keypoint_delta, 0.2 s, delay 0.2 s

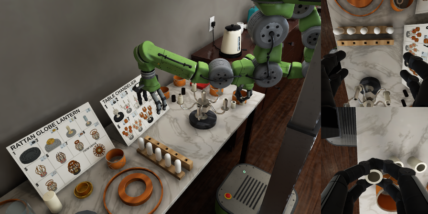R 449 830 1174, 0 100 1, -80 -1 60, 0, tips 20 -2 145, 18 4 145, -18 6 145, -18 -6 146. L -86 596 847, 0 100 0, -72 0 69, 100, tips 18 58 147, 18 -58 147, -18 -58 147, -18 58 147. Base. Camera 923, -5 58 81, 100 8 0

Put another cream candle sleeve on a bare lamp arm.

R453408450502499503498499496t499506496i500487494m500485493r500516492 L500500500497500503503500497t500500500i500500500m500500500r500500500 B500500500
